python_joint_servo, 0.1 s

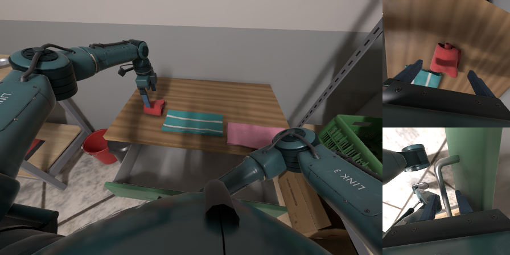R joints 67 -2 -122 110 -132 79 35, 226 33 704, 19 -3 -98, 98 2 18, 44. L joints 93 25 -110 41 105 -77 -69, 643 284 896, 6 -1 -100, 99 11 6, 110. Torso joints 367. Base. Camera 108 12 1294, 67 10 -73, 15 -99 0
right.servo_j([1.177, -0.029, -2.130, 1.926, -2.300, 1.379, 0.612])
right.gripper.move(0.044)
left.servo_j([1.624, 0.432, -1.919, 0.722, 1.841, -1.339, -1.207])
left.gripper.move(0.110)
torso.move(0.367)
base.move(0.000, 0.000, 0.000)

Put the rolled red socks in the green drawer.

right.servo_j([1.188, -0.030, -2.109, 1.956, -2.288, 1.401, 0.631])
left.servo_j([1.591, 0.409, -1.911, 0.674, 1.837, -1.324, -1.228])
